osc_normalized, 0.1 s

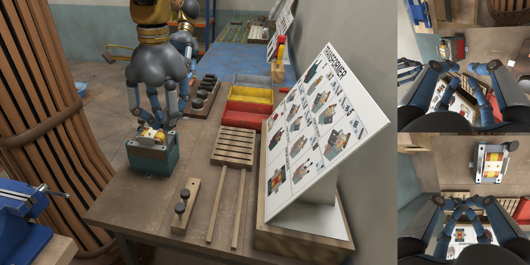R 557 -155 244, 1 0 -100, 64 77 1, 19, tips 0 -19 178, 20 0 179, 0 19 178, -18 0 179. L 442 173 206, 6 -70 -71, -75 44 -50, 35, tips 0 28 179, 27 0 179, 0 -28 179, -28 0 178. Base. Camera 788 -573 542, -27 77 -58, 95 32 0

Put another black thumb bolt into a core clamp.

[-0.135, 0.047, 0.037, 0.000, 0.000, 0.000, 0.96, 0.000, 0.000, 0.000, 0.000, 0.000, 0.000, 0.000, 0.000, 0.000, 0.000, 0.000, 0.000, 0.000, 0.000, 0.000, 0.000, 0.000, 0.000, 0.63, 0.000, 0.000, 0.000, 0.000, 0.000, 0.000, 0.000, 0.000, 0.000, 0.000, 0.000, 0.000, 0.000, 0.000, 0.000]
